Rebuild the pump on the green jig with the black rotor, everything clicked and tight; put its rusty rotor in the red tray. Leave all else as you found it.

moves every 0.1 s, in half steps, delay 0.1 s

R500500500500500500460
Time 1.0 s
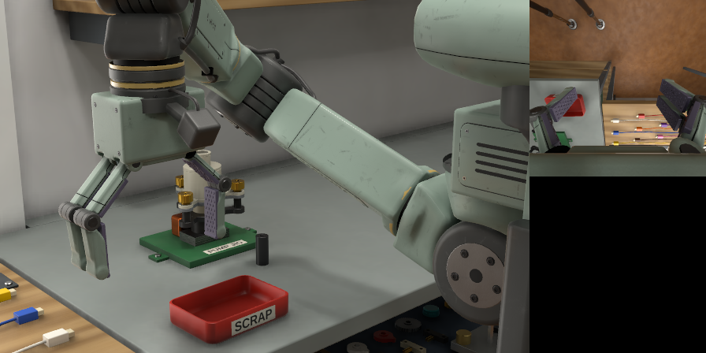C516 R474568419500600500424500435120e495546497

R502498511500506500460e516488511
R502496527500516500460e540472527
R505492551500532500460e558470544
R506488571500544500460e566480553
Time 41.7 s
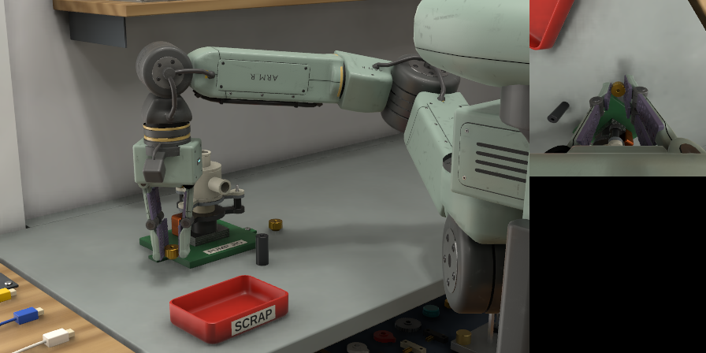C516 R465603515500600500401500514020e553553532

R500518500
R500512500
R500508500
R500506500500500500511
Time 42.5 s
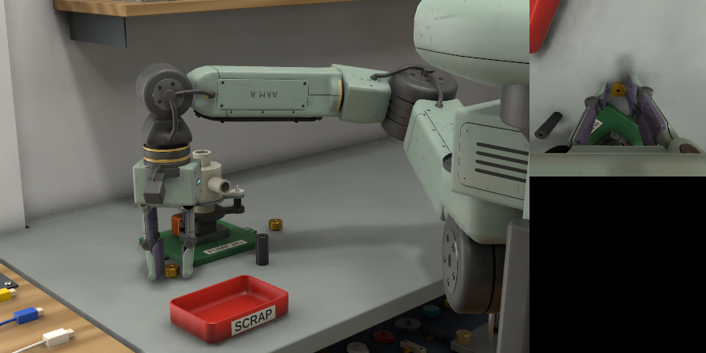C516 R465608514500600500401500514031e553556533

hold
R500478500
R499454503
R501426516501498502500
R500410535501496502497
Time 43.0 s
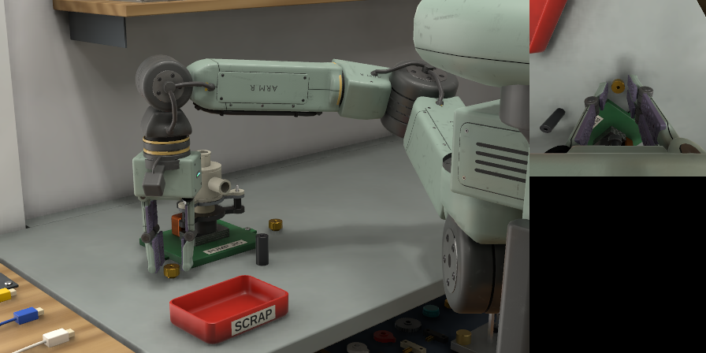C516 R464604514500600500401500514031e553554532

R500404554502496503500
R500406566504494502500
R503410569504494502500
R501412570504492502500
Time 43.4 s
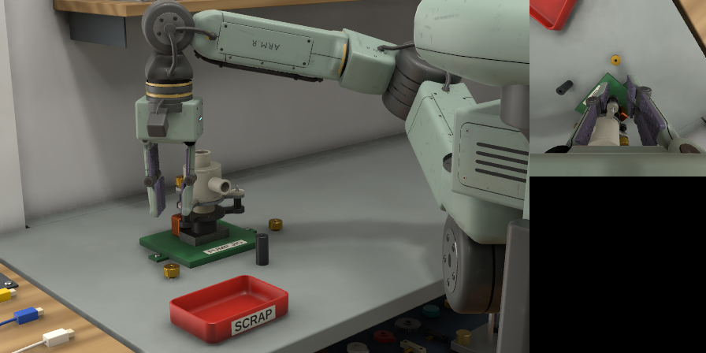C516 R465586524498600501401498511028e553547530

R500422568506494501500
R500436566506494501500
R501460558506494501500
R501484551505494504500
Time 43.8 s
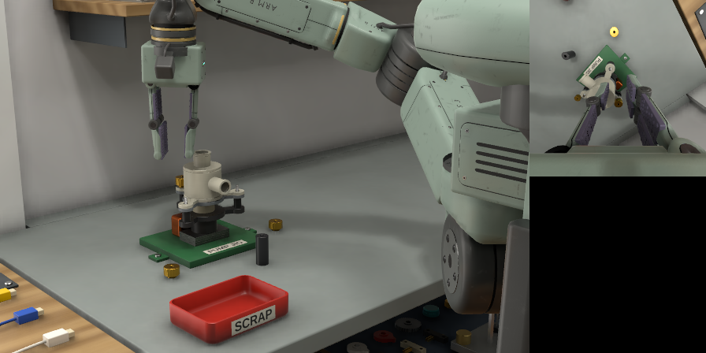C516 R465569538496600504400496506028e551541527

R501498539509496506500
R501500532512498509500
R502500529512498509500
R502502529511498510500
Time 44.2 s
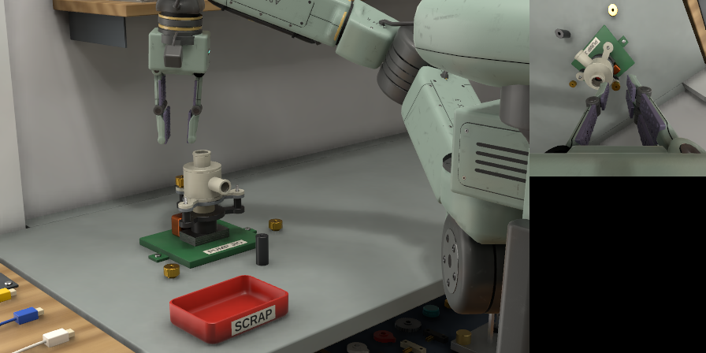C516 R465567547492599509400492503028e552541527

R501510532509496506500
R502518534
R500528526499498498500
R499536517494498494500
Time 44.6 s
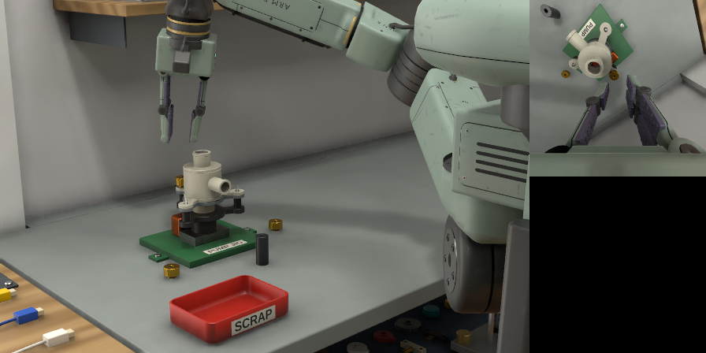C516 R465569553488598514401488500028e555543528

R498540508490498492500
R498542504489500490500
R498546501
R499550498
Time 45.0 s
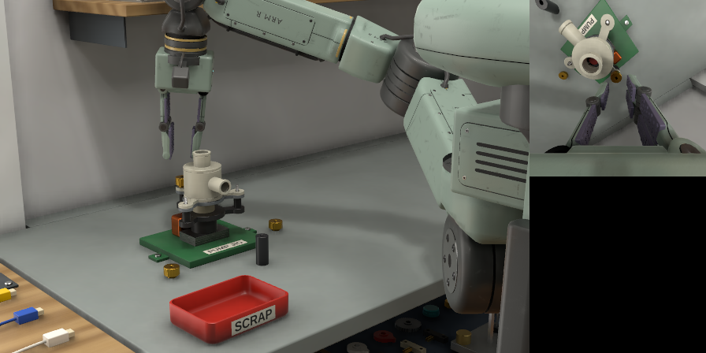C516 R465576556493599508400493500028e552547529

R502542499
R500530500
R500518500
R500512500
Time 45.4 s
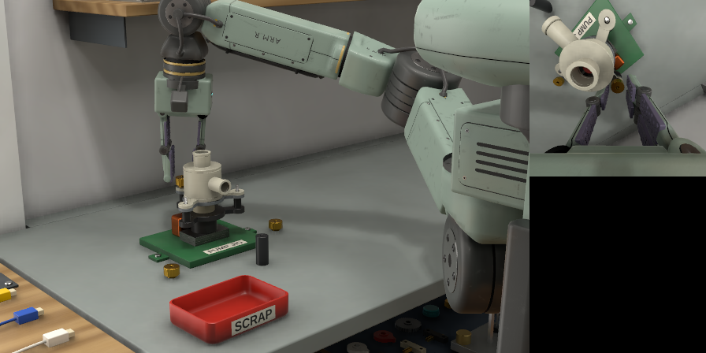C516 R465585556494600508400494500028e553551531

R500508500
R500506500
hold
hold
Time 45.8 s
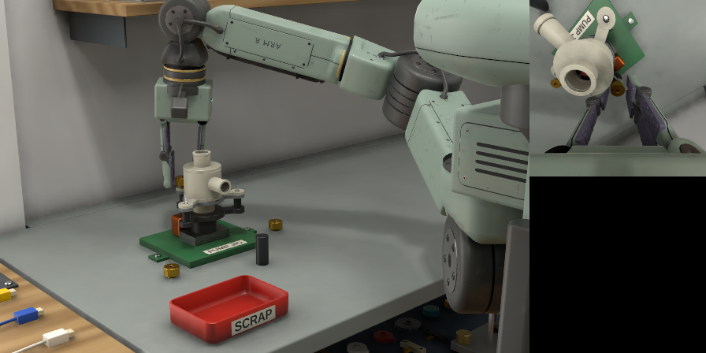C516 R465587556494600508400494500028e553552531

R500500500500500500472
hold
hold
hold
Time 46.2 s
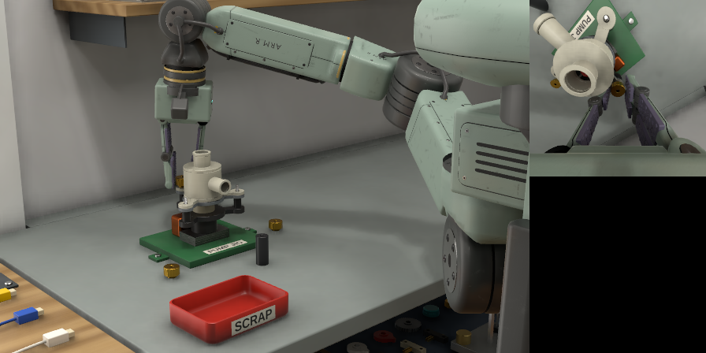C516 R465587556494600508400494500022e554552531

hold
hold
hold
hold
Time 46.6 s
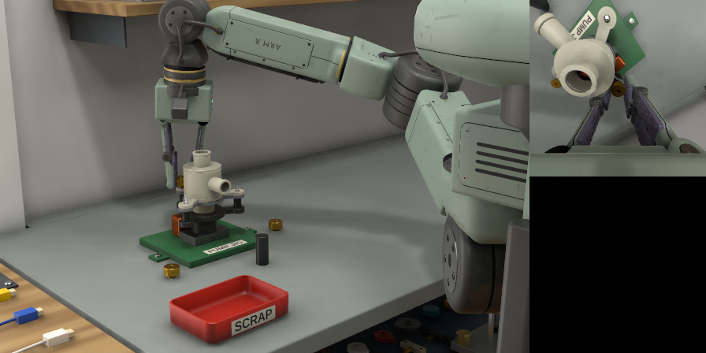C516 R465587556494600507400494500021e553552531

hold
hold
R498500501500476500500
R498500501503452498500
R498500501503438498500
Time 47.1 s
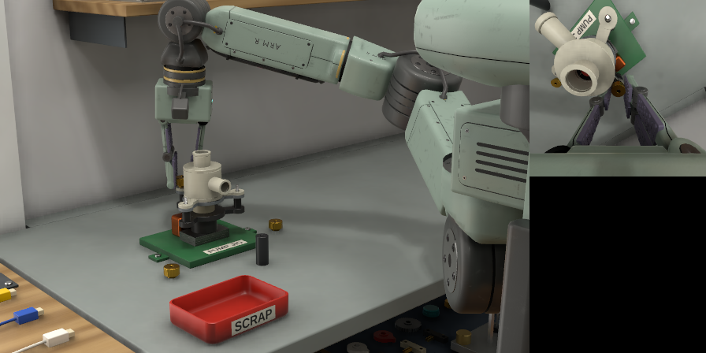C516 R465587556494600507400495495020e553552531

R499500498505442497500
R499500498503460498500
hold
hold
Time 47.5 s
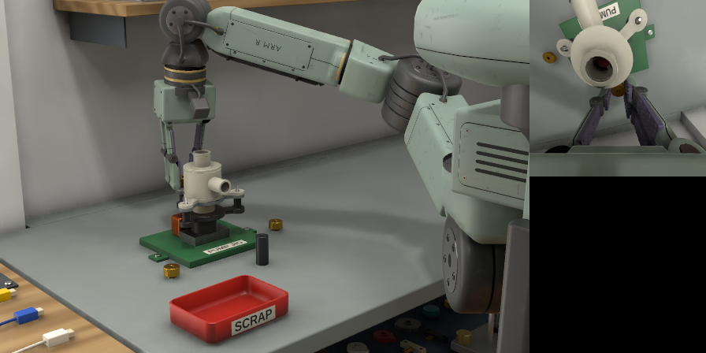C516 R465587556494600507409497459020e553553532

hold
R499500498500500500510
R500500500500500500504
hold
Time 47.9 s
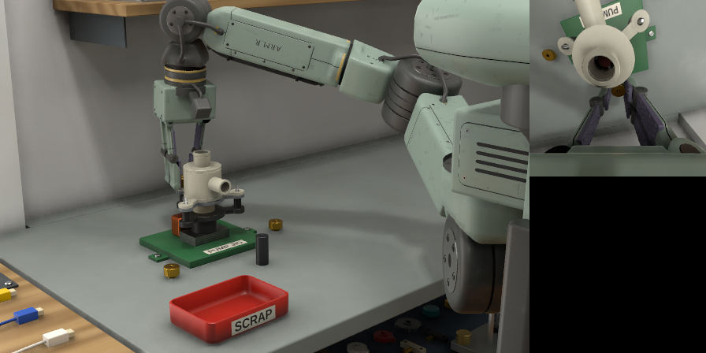C516 R465587556493600507409497458024e553553532

R500500500
R503500498499500498500
R512500493496500498500
R510500489493500497500
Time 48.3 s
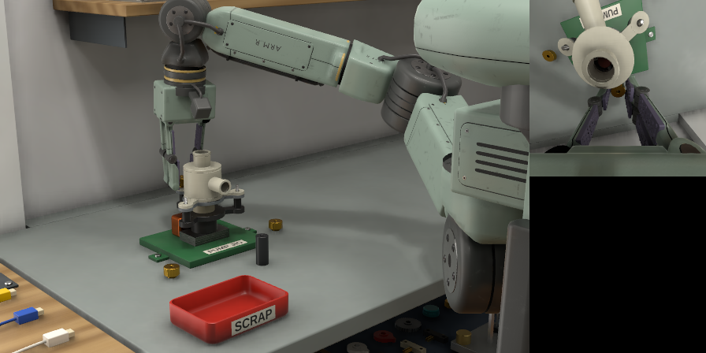C516 R465587555494600507409497458024e553553532

R498502489
R482498509507500503500
R470494539522500510500
R476490552526500512500
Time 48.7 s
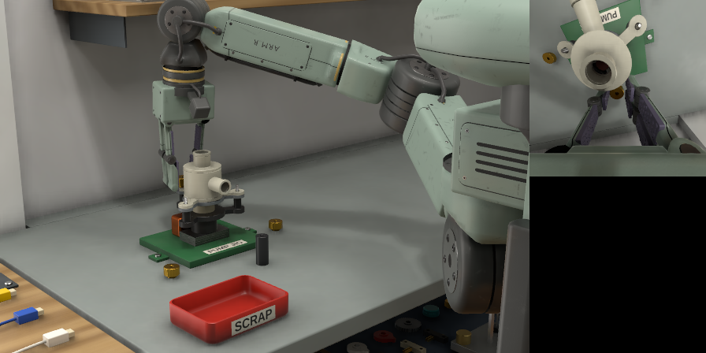C516 R465587556494599508409498458026e553553532

R494494536
R517500501497500499500
R530506461480498491500
R525508445475498487500
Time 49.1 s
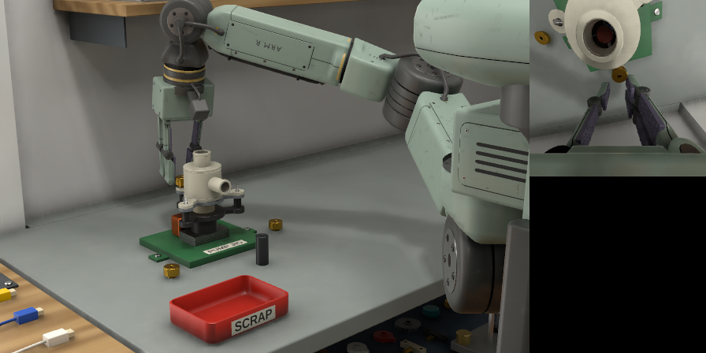C516 R464586560490599514409497458025e554552532

R507506463
R486500499503500501500
R470494539520500509500
R476490552523500511500
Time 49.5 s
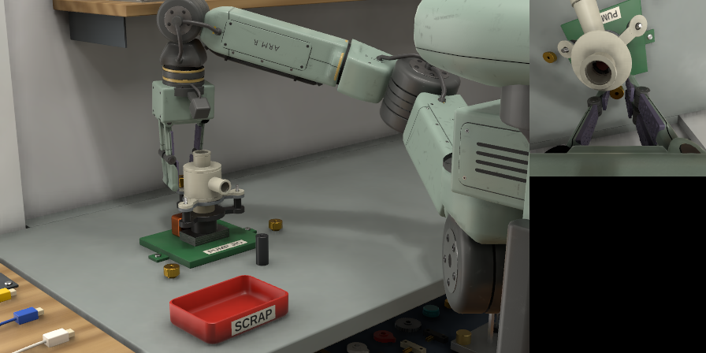C516 R464587557493599510409498458025e552553532

R493494537515500509500
R517500501498500501500
R530506461480500491500
R526506447475500487500
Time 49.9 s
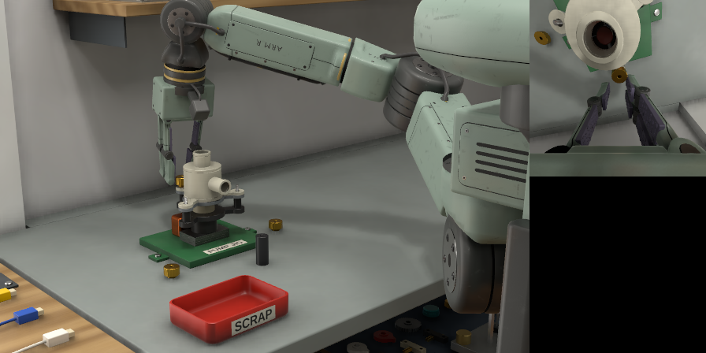C516 R464586560490599513410497457025e554552532

R508504464
R486500499503500501500
R470494539520500509500
R476492552523500511500
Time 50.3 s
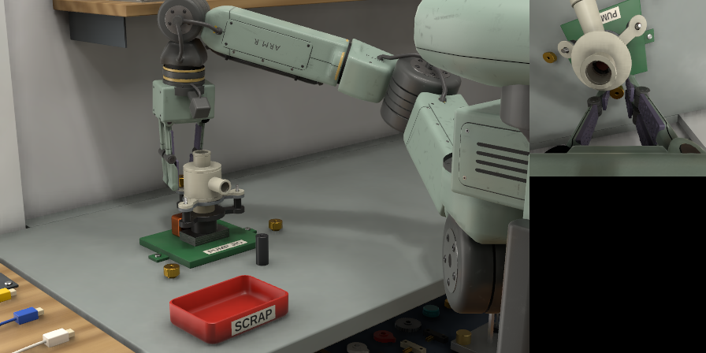C516 R464587558492599511409498458025e553552531

R493494535
R517500501497500499500
R530506461480500491500
R526508447477498489500
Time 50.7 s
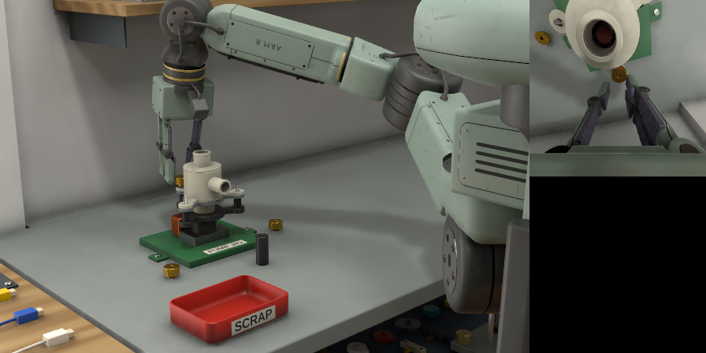C516 R464586560490599513409497458025e554552531

R508506464486498492500
R486500499502500499500
R470494539519502507500
R476492552523500511500
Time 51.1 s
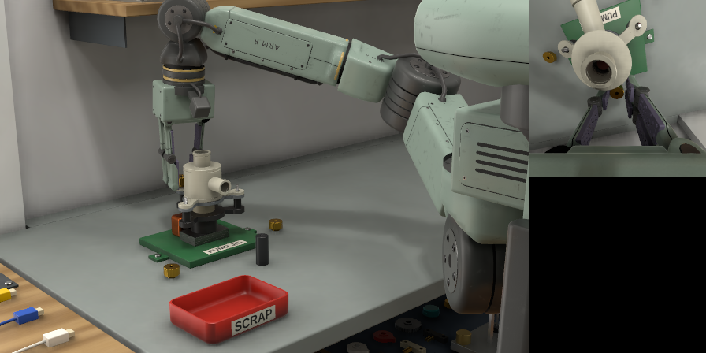C516 R465587556494600508409498458025e553553532

R494494536515500509500
R517500501498500501500
R529506459480500491500
R526508447475498487500
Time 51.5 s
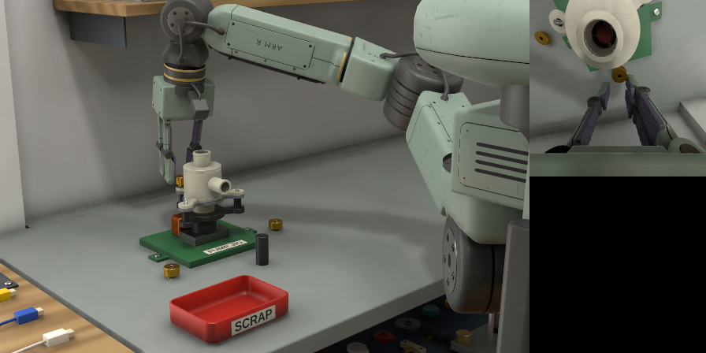C516 R464586560490599513409497458025e554552531

R508504464
R486500499503500501500
R472494538520500509500
R476492552523500511500
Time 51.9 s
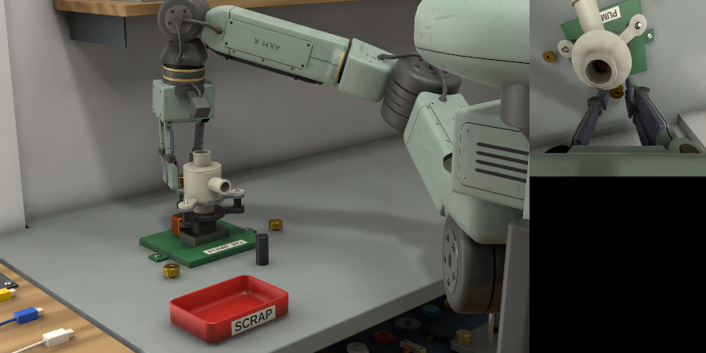C516 R465587556494599508409498458025e553553532

R494494536
R518500498497500499500
R530506461480500491500
R526508447475500487500
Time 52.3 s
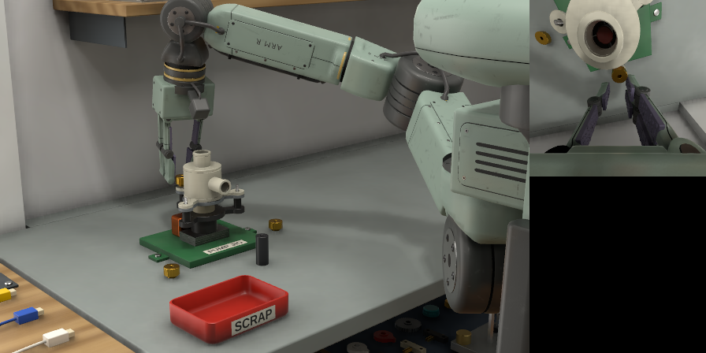C516 R464586558491599511409497458025e554552531

R508506464
R486500499503500501500
R470494539520500509500
R476490552523500511500
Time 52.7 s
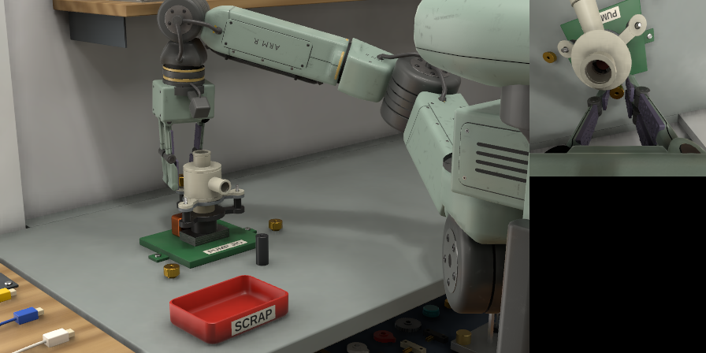C516 R465587556494599508409498458025e553553532

R493492535
R517500501497500499500
R530506461480498491500
R526508447477498489500
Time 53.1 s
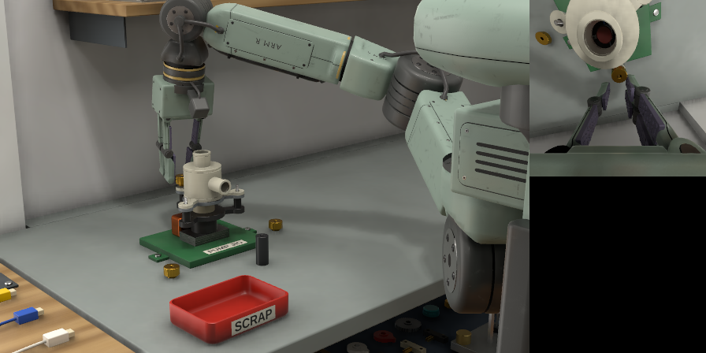C516 R464586560490599513409497458025e553552531

R509506461
R486500499503500501500
R470494539519500507500
R476492552523500511500
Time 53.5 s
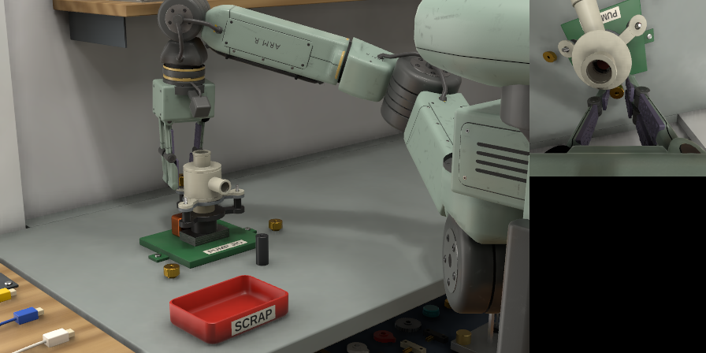C516 R465586556494599508409498458025e553552531

R495494534
R514500503500500500500
R518504468484500493500
R516508457480500491500
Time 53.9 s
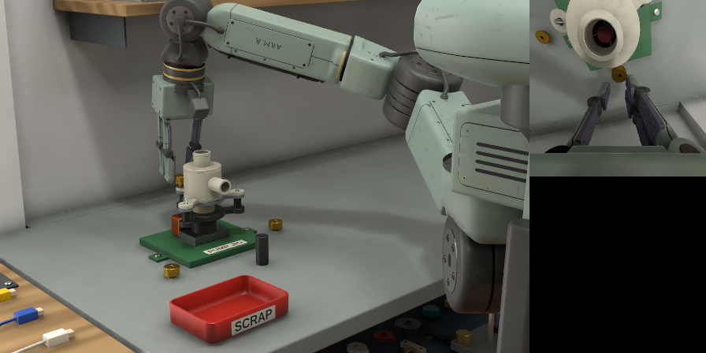C516 R463586560490598515410497457025e554552531

R511504472
hold
hold
hold
R506502494496500498500
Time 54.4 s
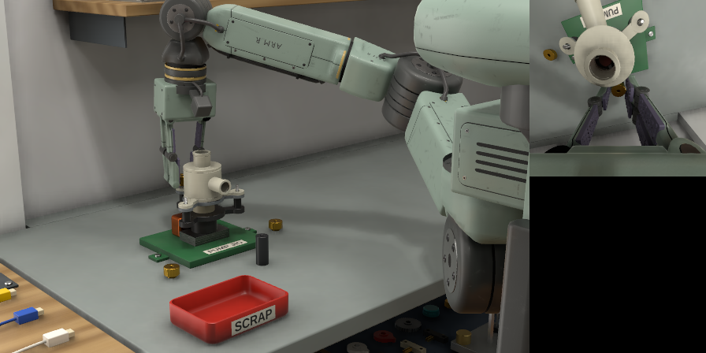C516 R465586556493600507409497458024e553552532

R511502491493500497500
R504502488
R492502495500500500500
R476498522513500506500
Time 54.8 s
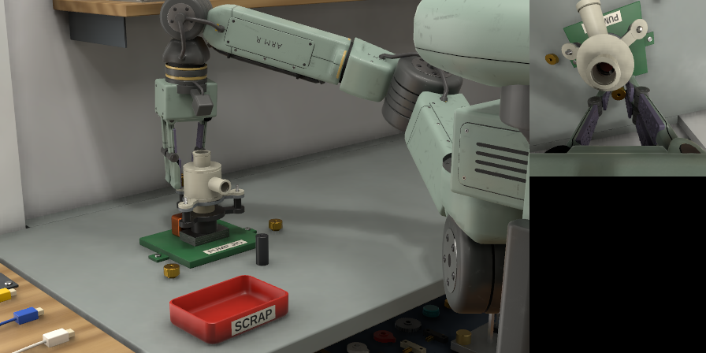C516 R466587554494600504409497458024e553553532

R470492551525500510500
R482490547522500510500
R505496520508500505500
R525504480488500496500
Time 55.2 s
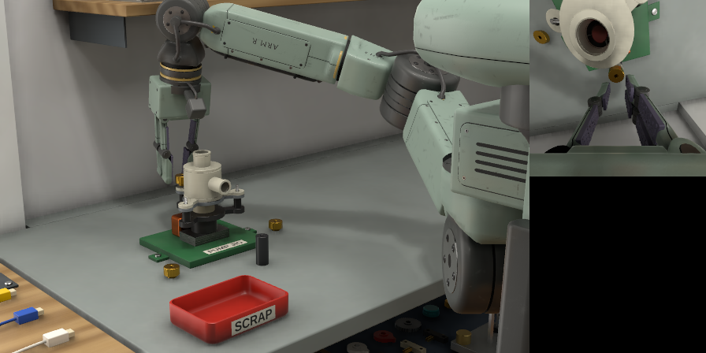C516 R462586561490598517409498458024e553552531

R529508452475500490500
R517508455479500489500
R496504479492500495500
R478498521512500504500
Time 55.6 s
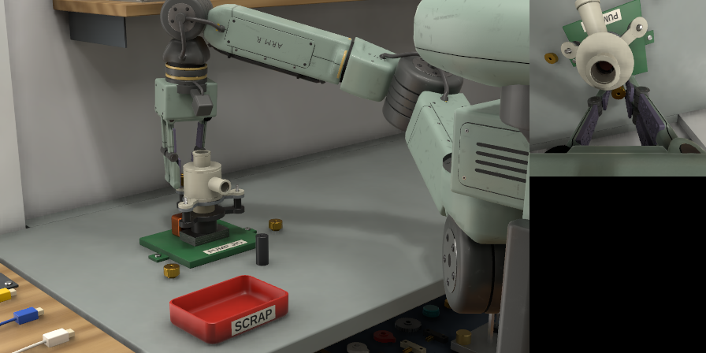C516 R466587554494600505409497458024e553553532

R470492551525500510500
R483492545521500511500
R505496520508500505500
R525502480488498496500
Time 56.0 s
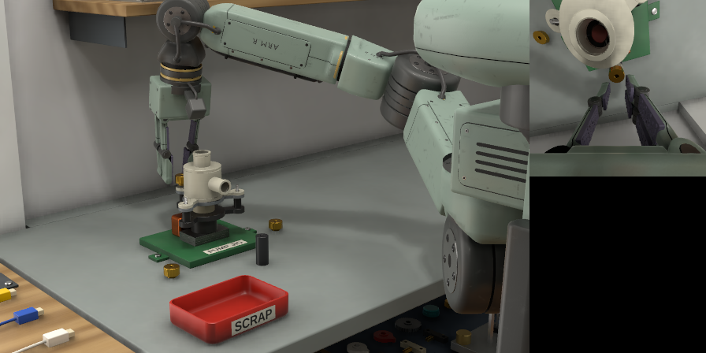C516 R463586561489598516409497458024e554552531

R528506450477498489500
R515508456479500489500
R496504479492500495500
R478498521512500504500
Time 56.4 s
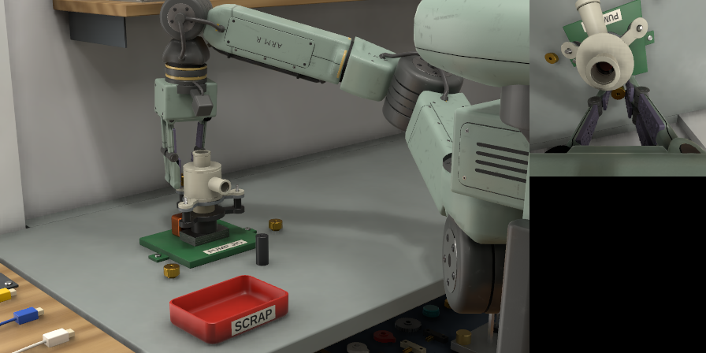C516 R465587554494600505409497458025e553552531

R472492550525500510500
R483492545520500509500
R506496522508500505500
R525502480488500496500
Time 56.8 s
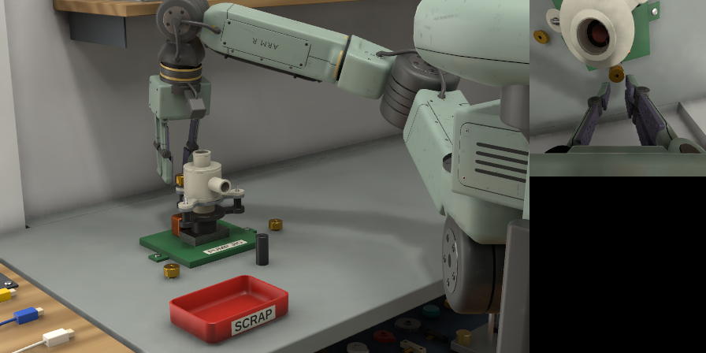C516 R463586561490598516409498458024e553551531

R530506449475500490500
R517508455479500489500
R498504478
R490502499502500499500
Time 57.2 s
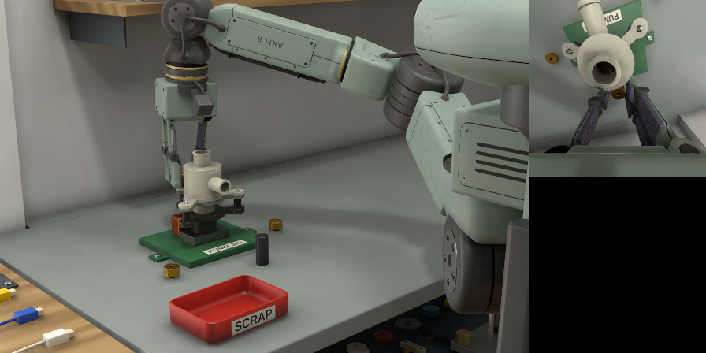C516 R466586554494600504409497458024e553552531

R496498512506500501500
R500498512
hold
hold
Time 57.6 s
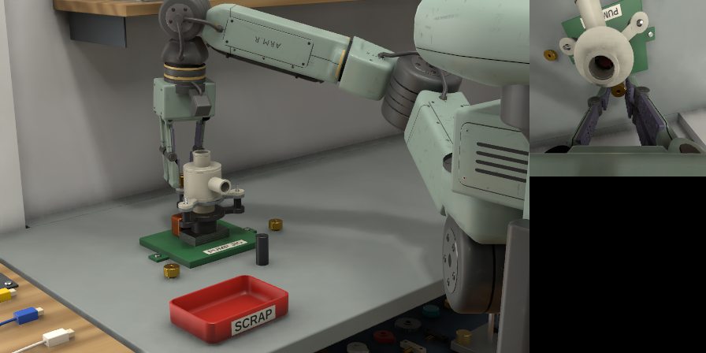C516 R465586556494600507409497458024e553552531

R498500501500500500488
hold
hold
hold
hold
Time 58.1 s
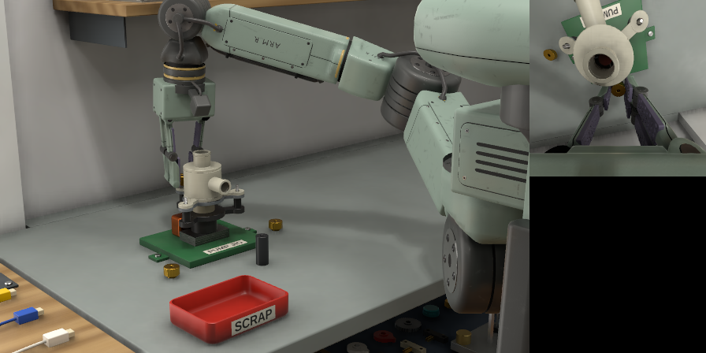C516 R465586556494600507409497458021e553552531

hold
hold
R500498500
R500496500
hold
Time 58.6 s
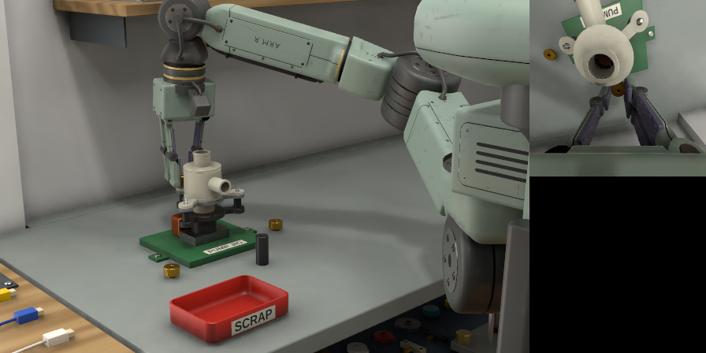C516 R465586556494600507409497458020e553552531

hold
hold
R499482498
R497466495
R483466484
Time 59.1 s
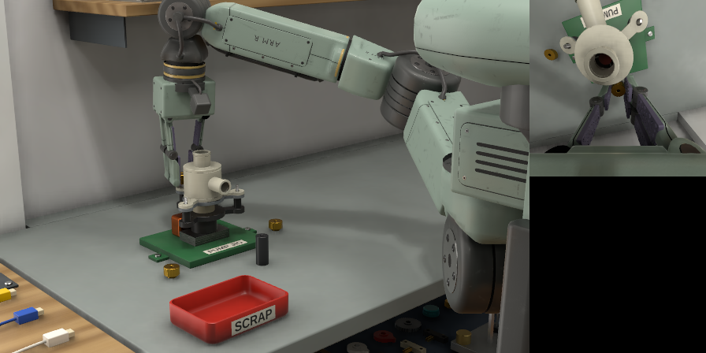C516 R465585556494600507409497458020e553551531

R468486471
R451516455
R441544447
R440562445
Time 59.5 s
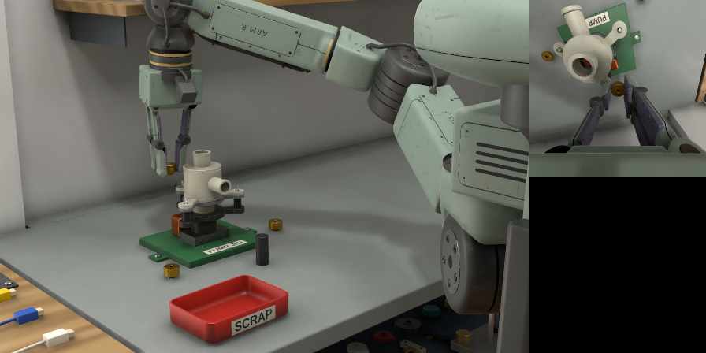C516 R459582550494600507409497458020e547549530

R443570446
R449570452
R457568461
R472558473
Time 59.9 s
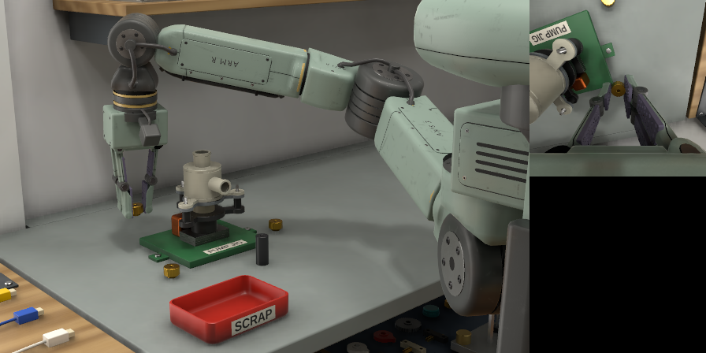C516 R446597538494600507409498458020e537556530

R483546484
R493532493
R498524497
R500516500
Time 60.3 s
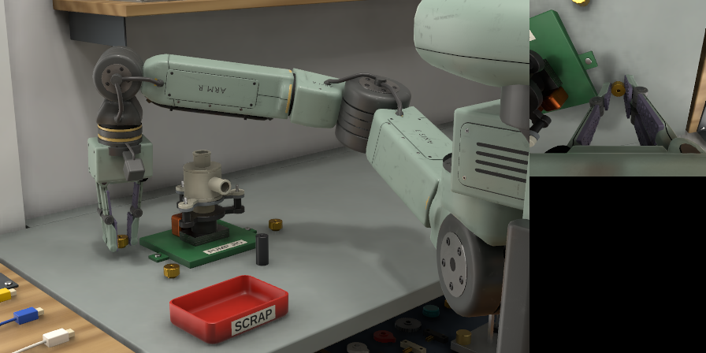C516 R443606535494600507409497458020e536560531

R500510500
R500506500
R500504500500500500510
hold
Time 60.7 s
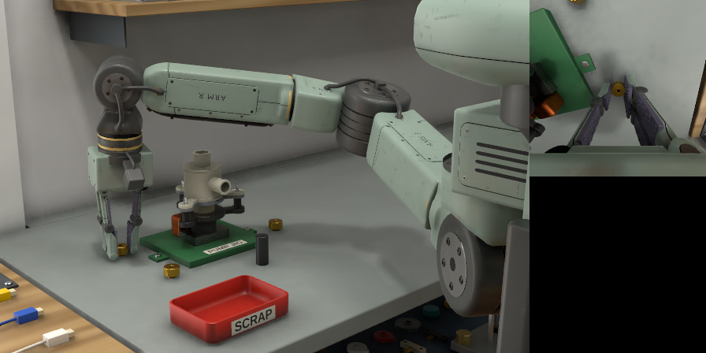C516 R443608535494600507409497458020e536561531

hold
hold
hold
hold
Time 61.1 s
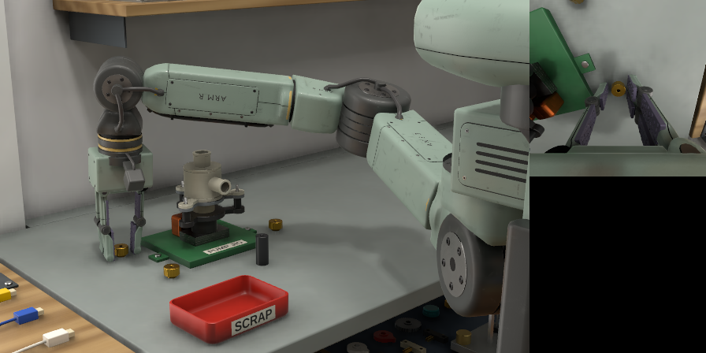C516 R443608535494600507409497458031e536561531

R500478500
R500450500
R503416501500498500500
R509396504500496500540
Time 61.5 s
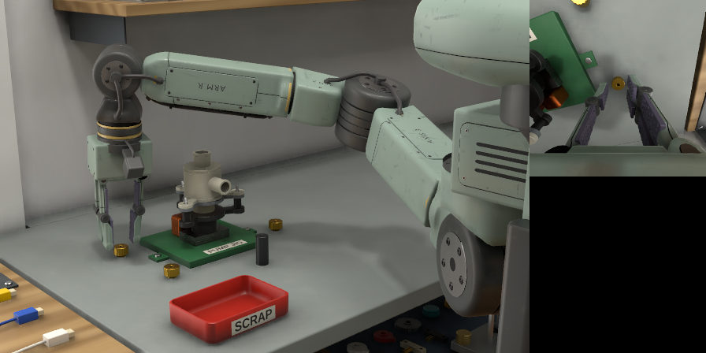C516 R443602535494600507409497458031e536558530

R521386508499494498500
R535386511498492497500
R544390515498490497500
R548394517498488497500
